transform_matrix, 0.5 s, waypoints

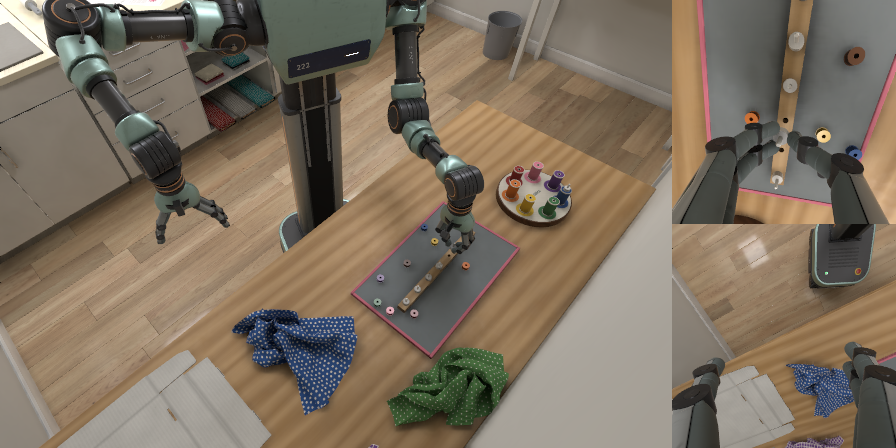R 415 -457 271, 0 0 -100, 0 100 0, 126, tips 0 -75 146, 12 74 147, -12 74 147. L 576 175 76, 7 4 -100, -86 -50 -8, 7, tips 0 11 146, 12 -13 147, -12 -12 146. Base. Camera 1097 -336 1056, -57 19 -80, 36 93 -3
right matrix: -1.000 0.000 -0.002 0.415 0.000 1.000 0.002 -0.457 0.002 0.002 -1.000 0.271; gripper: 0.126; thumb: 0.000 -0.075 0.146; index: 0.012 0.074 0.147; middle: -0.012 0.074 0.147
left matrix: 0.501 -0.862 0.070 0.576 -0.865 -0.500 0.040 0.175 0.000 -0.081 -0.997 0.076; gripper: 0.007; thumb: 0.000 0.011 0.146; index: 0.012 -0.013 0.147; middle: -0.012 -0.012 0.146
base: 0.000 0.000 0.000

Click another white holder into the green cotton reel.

right matrix: -1.000 0.000 -0.001 0.415 0.000 1.000 0.001 -0.456 0.001 0.001 -1.000 0.271
left matrix: 0.502 -0.862 0.067 0.563 -0.865 -0.500 0.041 0.374 -0.001 -0.079 -0.997 0.117; gripper: 0.000; thumb: 0.000 0.002 0.142; index: 0.012 -0.004 0.144; middle: -0.012 -0.007 0.144
